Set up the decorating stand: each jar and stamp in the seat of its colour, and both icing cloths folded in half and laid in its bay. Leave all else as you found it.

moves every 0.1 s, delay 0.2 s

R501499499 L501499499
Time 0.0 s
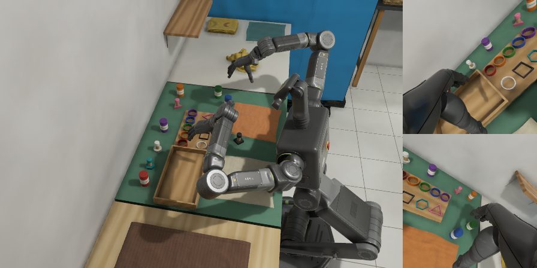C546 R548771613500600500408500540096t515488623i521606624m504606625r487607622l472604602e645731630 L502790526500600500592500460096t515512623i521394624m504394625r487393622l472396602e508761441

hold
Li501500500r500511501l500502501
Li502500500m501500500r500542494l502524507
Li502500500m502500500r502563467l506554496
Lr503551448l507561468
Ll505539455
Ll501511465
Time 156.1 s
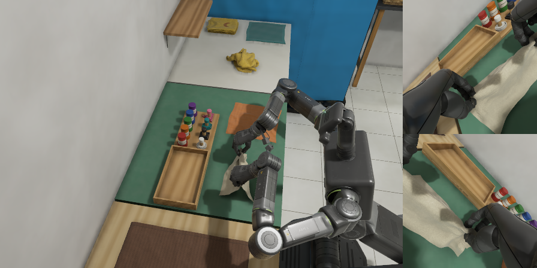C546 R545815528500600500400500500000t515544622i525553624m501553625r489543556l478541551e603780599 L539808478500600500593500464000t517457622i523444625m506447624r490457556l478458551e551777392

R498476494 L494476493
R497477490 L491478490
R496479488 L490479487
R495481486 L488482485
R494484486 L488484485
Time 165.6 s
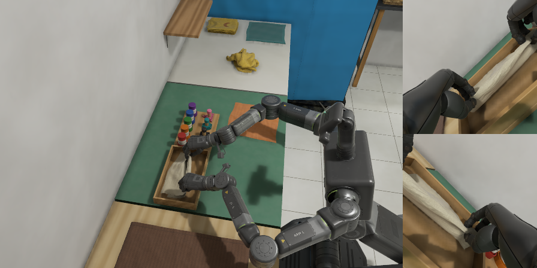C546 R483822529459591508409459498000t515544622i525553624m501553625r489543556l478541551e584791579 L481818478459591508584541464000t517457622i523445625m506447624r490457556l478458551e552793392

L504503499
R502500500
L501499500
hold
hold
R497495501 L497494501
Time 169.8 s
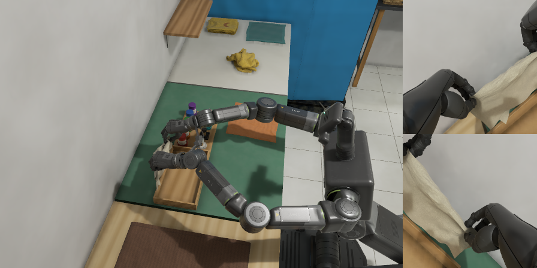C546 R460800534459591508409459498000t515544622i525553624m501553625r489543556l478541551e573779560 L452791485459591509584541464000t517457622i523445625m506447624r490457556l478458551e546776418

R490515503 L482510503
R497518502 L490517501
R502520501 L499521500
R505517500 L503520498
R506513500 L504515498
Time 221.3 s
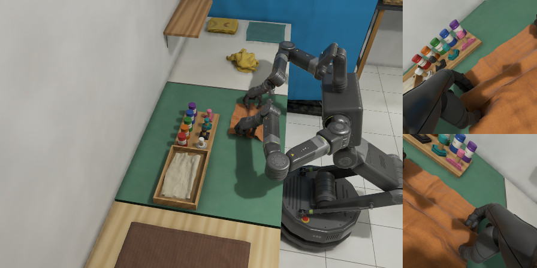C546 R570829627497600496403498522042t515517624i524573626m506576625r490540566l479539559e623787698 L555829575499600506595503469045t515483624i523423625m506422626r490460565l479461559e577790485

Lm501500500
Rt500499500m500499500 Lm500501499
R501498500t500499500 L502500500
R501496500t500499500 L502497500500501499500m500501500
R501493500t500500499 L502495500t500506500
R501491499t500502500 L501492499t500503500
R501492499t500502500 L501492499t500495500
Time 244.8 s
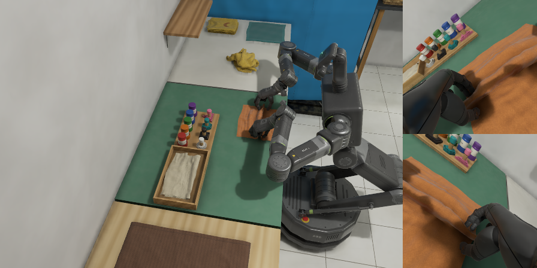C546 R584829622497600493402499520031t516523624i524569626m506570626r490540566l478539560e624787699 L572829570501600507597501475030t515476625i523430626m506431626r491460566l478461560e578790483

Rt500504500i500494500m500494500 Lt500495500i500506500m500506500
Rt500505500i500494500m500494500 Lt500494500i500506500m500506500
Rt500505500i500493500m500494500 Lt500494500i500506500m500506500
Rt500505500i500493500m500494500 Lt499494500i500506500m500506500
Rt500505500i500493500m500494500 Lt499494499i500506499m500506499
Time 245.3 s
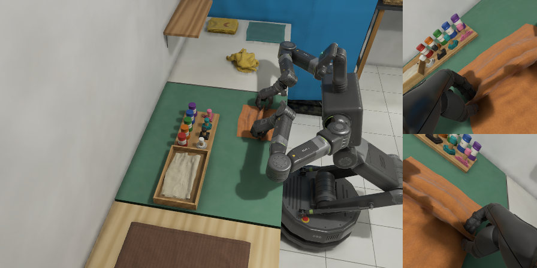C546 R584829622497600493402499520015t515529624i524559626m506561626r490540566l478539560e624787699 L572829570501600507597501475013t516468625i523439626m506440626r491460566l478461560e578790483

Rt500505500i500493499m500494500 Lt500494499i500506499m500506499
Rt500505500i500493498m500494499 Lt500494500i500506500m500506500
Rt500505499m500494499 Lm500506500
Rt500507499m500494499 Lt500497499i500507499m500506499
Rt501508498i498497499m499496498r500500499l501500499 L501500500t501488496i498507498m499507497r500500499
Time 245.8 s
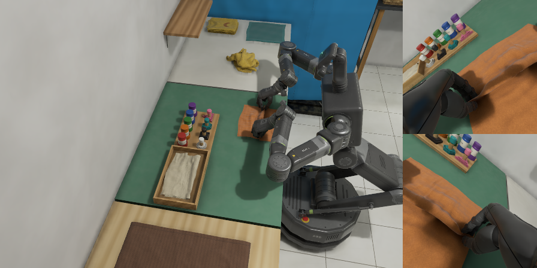C546 R584829622497600493402498520001t515535625i525550626m507553626r490540566l478539560e624787699 L572829570501600507597501475000t515462625i524446626m507447626r491460566l478461560e578790483

Rt502521492i496491496m498491494r500500497l501500498 Lt502474490i496512495m498512493r500500497l501500498
Rt504532485i494485493m498485490l501500497 Lt504463483i494516492m497517489
Rt504535483i494482492m498483490r500500497 Lt505461481i495518491m498518488r500500497l501500497
Rr500500497l501500497 Li494517492r500500497
Ri494484492r500500497 Lm497518489l500500497
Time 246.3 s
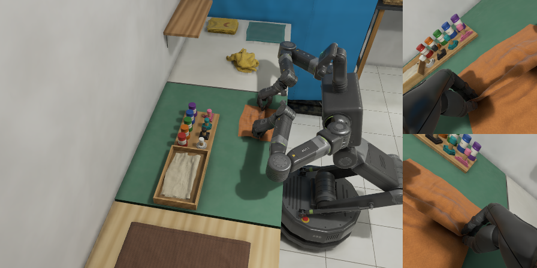C546 R584829622497600493402498520000t514538625i525550625m505550625r490540564l479539558e624787699 L572829570501600507597501475000t515462626i525449626m506449627r491460564l479461558e578790483

Ri495484492r500500497l500500498 Lr499500497
Rr500500497l500500498 Li495519491l500499498
Rl500500498 Lr500500497l500499498
Rr500501497l500501498 Lr500499497l500499498
Rl500501498 Ll500499498
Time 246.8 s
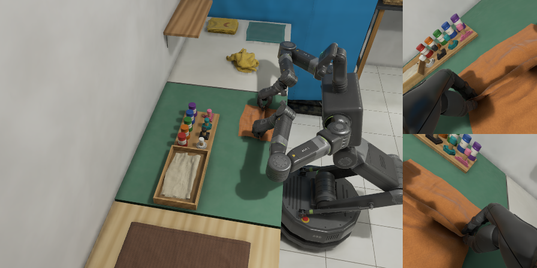C546 R584829622497600493402498520000t515538624i524549625m507550625r490540560l479539554e624787699 L572829570501600507597501475000t515461626i524448626m507449626r490460560l479460554e578790483

Li496520491l500499498
R501497500r500501499l500501499 L500497500r500499499
R501493500l500501499 L500493500l500499499
R501488500r499501499e500490500 L501487500r500499499
R500483500500499500500r499501499l500501499 L501483500r500499499
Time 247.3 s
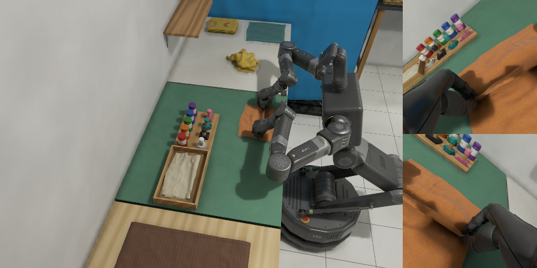C546 R584829622497600493402499520000t515538624i523549625m507550625r490541557l479540552e624787699 L572829570501600507597501475000t516461626i524448626m507449626r490459557l478459551e578790483

R500478500r499502499 L501478500500499500500r499498499
R499474500 L500475500499499499500
R498471501500499499500 L499471500
R497468501 L498469501
R496467501 L496467501500499499500
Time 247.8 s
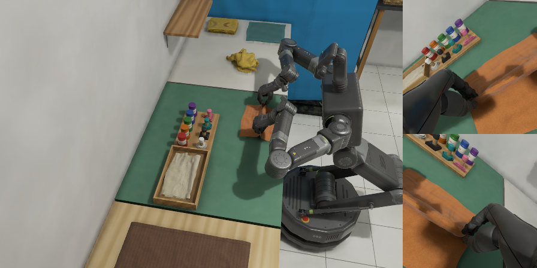C546 R584821622497600493402499520000t515538624i523549625m507550625r490543556l478542551e624782698 L572821570501600507597501476000t516462626i525448626m507449626r490457556l478458551e577785485

R494467501 L495467501e500479502
R491468501 L492468501e500482502
R488470501 L489469502e500484503
R484472502 L484473503
R479477503 L479477503
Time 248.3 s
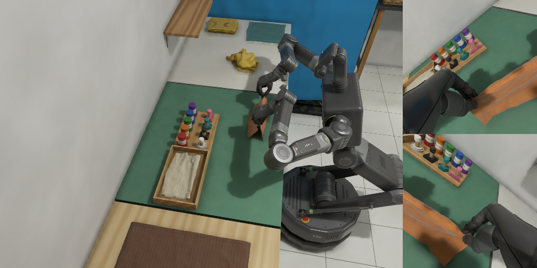C546 R581805623498600493402500519000t515538624i523549625m507550625r490543556l478542551e623774697 L570806571502600506597499477000t516462626i525448626m507449626r489457556l478458551e577776486

R475483504e497492496 L475483504
R472489505 L472489505
R470493505 L470494505
R470497505 L470497505
R471498505 L471497504
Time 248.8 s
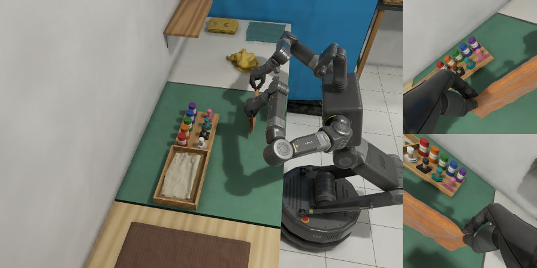C546 R572796624499600493402500519000t515538624i523549625m507550625r490543556l478542551e621769695 L560796572503600506597499477000t516462626i525448626m507449626r489457556l478458551e576772489

R473498505 L473497504
R477497504 L477498504
R481498503 L482499503
R485498502 L486498503
R490498502 L490498502
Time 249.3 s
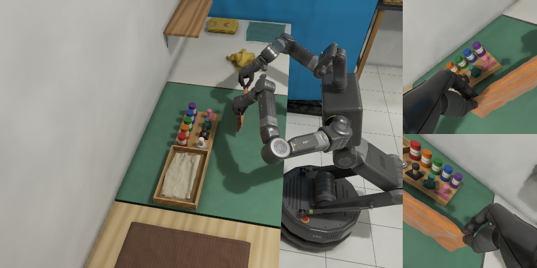C546 R557795627499600493402500519000t515538624i523549625m507550625r490543556l478542551e618770692 L546795575503600506597499476000t516462626i525448626m507449626r489457556l478458551e574773492

R494498502 L493498501
Li494518492
R500499500
hold
hold
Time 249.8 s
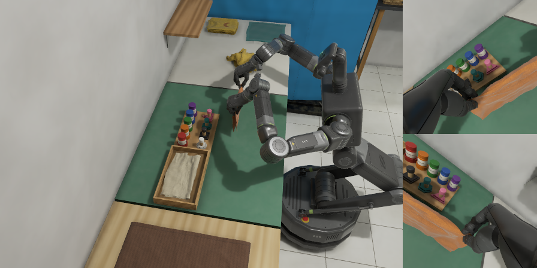C546 R551794628498600493402500519000t515538624i523549625m507550625r490543556l478542551e616771691 L540794576502600506597499476000t516462626i525448626m507449626r489457556l478458551e574774493

hold
hold
hold
hold
hold
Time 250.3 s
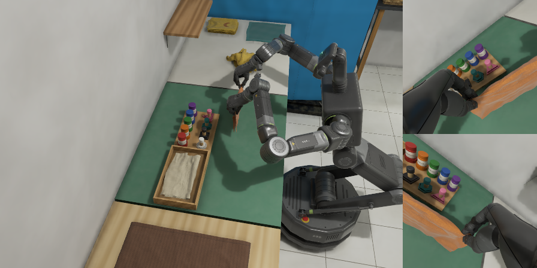C546 R551794628498600493402500519000t515538624i523549625m507550625r490543556l478542551e616771691 L540794576502600506597499477000t516462626i524448626m507450626r489457556l478458551e574774493

hold
hold
hold
hold
hold
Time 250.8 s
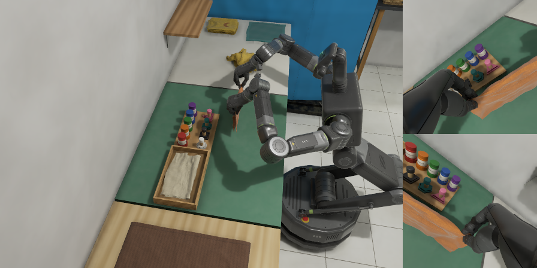C546 R551794628498600493402500519000t515538624i523549625m507550625r490543556l478542551e616771691 L540794576502600506597499477000t516462626i524448626m507450626r489457556l478458551e574774493

hold
B500502500
B500508500
B500518500
B500528500
B500537500
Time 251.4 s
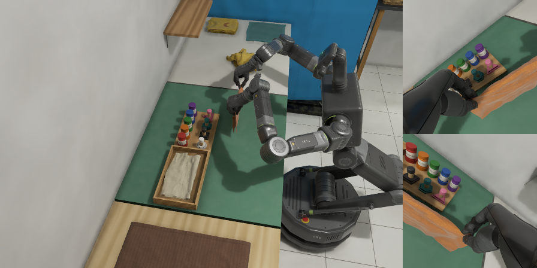C546 R551794628498600493402500519000t515538624i523549625m507550625r490543556l478542551e616771690 L539794576502600506597499477000t516462626i524448626m507450626r489457556l478458551e573774492

B500545500
B500553500
B500559500
L501499499 B500565500
B500568500
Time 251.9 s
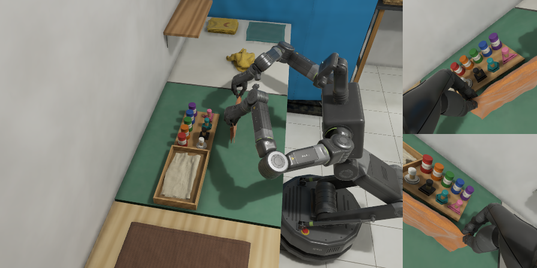C546 R546794605498600493402500519000t515538624i523549625m507550625r490543556l478542551e612771671 L535794553502600506597499477000t516462626i524448626m507450626r489457556l478458551e569774473

B501572500
B501573500
B500573500
B500572500
B500569500
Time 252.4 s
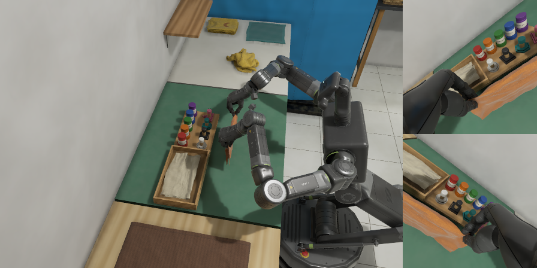C546 R539794574498600493402500519000t515538624i523549625m507550625r489543556l478542551e604771636 L528794522502600506597499477000t516462626i524448626m507450626r489457556l478458551e561774439

B500565500
B500560500
B500554500
B500547500
B500540500
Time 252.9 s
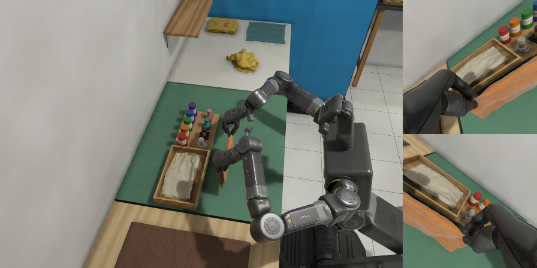C546 R531794539498600493402500519000t515538624i523549625m507550625r490543556l478542551e597771602 L520795487502600507597499477000t516462626i524448626m507450626r489457556l478458551e554774405

B500530500
B500521500
B500511500
hold
hold
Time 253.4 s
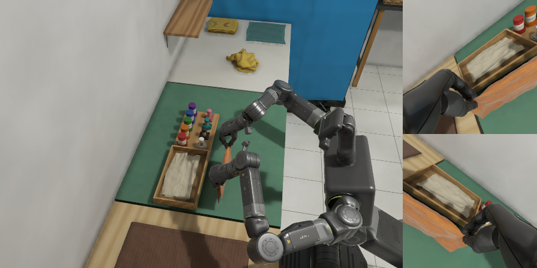C546 R527794520498600493402500519000t515538624i523549625m507550625r490543556l478542551e593771584 L516795468502600507597499477000t516462626i524448626m507450626r489457556l478458551e550774387

hold
hold
hold
hold
hold
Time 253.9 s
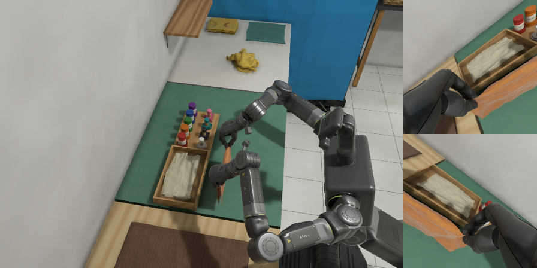C546 R527794521498600493402500519000t515538624i523549625m507550625r489543556l478542551e593771583 L516794468502600506597499477000t516462626i524448626m507450626r489457556l478458551e550774386

hold
R497500502 L497500502
R492502503 L492502503
R487505505 L487504505
R483506506 L483505505
R480506507 L481506506
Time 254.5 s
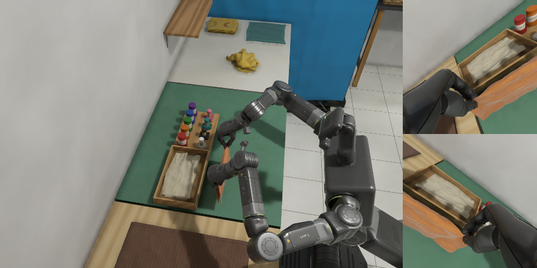C546 R525795521498600493402500519000t515538624i523549625m507550625r490543556l478542551e592771583 L514795469502600506597499477000t516462626i524448626m507450626r489457556l478458551e550774386

R479506507 L479506507
R479507507 L478506507501500501500
R478507507 L478506506
R477506506 L477506506
R477505505 L477505506
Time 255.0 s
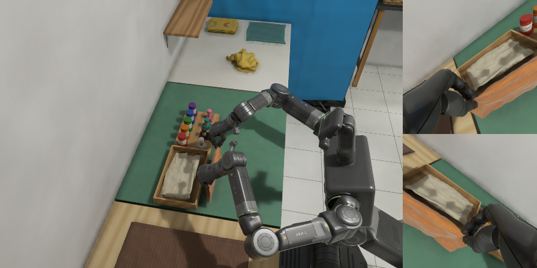C546 R515799525499600493402500519000t515538624i523549625m507550625r490543556l478542551e590774581 L504799472502600507597499476000t516462626i524448626m507450626r489457556l478458551e548776391

R478505505500500500500 L477505505
R478506505e491501490 L478505504
R477506505e492500489 L477506504e497500512
R477506505 L477506505
R478506505 L478506505
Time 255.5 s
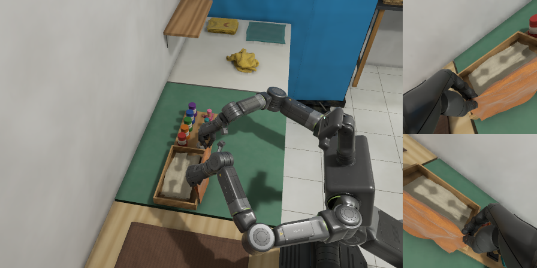C546 R504802527499600493402501519000t515538624i523549625m507550625r490543556l478542551e586776577 L493802475502600507597500476000t516462626i524448626m507450626r489457556l478458551e546778396

R479509505500500500500 L479509504500500500500
R479510504500500499500 L479511504
R480512504 L479511504500500499500
R481513504500500499500 L481512504500500499500
R481514504500500499500 L481513504499500498500
